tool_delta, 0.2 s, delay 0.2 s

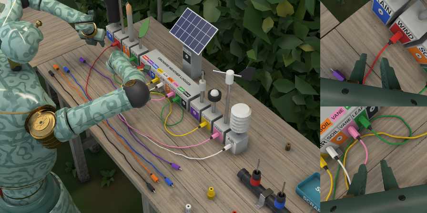R -99 1358 1428, 48 87 5, 11 0 -99, 27. L -326 1359 1778, 15 88 44, 95 -1 -31, 27. Base. Camera 2279, -2 71 71, 100 3 0

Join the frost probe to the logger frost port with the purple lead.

R513596507486499524500 L480486490516500471500 B500500500
